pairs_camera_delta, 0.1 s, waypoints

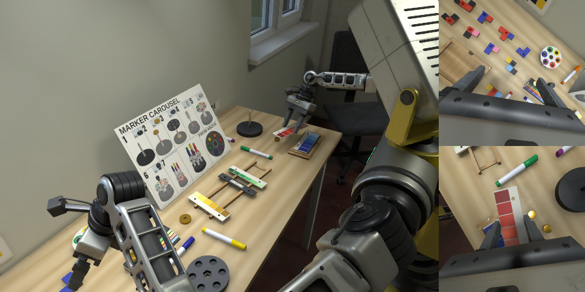R 290 -76 1250, -34 90 28, -58 -44 68, 49. L -256 217 605, -47 70 54, 12 -56 82, 110. Base. Camera 732, -3 -83 -56

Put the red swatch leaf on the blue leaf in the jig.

R: position x=+17 y=-9 z=+12 rotation rx=-0.3 ry=-7.5 rz=-5.0 grip=-8 | L: position x=+0 y=+0 z=+0 rotation rx=+0.0 ry=+0.2 rz=+0.0 | base forward=+1 left=+0 turn_left=+0.0
